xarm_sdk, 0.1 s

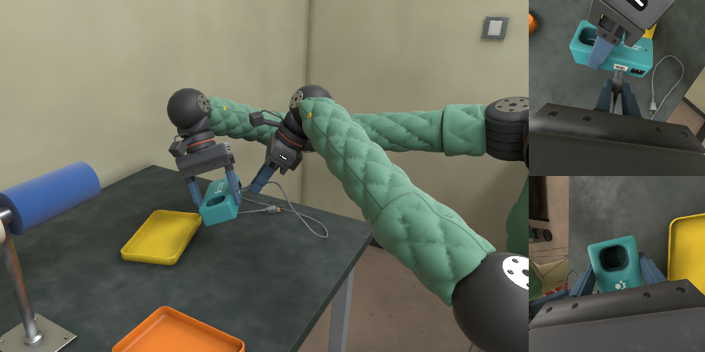R 809 -321 123, -15 43 -89, 85 -41 -34, 70. L 722 -330 147, 48 -23 -85, -43 -90 0, 18. Camera 1026 462 556, -34 -84 -41, -93 38 0
right.set_servo_cartesian([809.2, -321.3, 122.6, -159.1, -17.6, 57.7])
right.set_gripper_position(540)
left.set_servo_cartesian([721.7, -330.2, 147.2, 179.9, -32.1, -25.2])
left.set_gripper_position(138)

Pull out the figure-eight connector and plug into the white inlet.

right.set_servo_cartesian([810.4, -322.2, 124.5, -159.2, -17.5, 57.7])
right.set_gripper_position(460)
left.set_servo_cartesian([723.6, -331.4, 149.2, 179.9, -32.3, -25.1])
left.set_gripper_position(0)
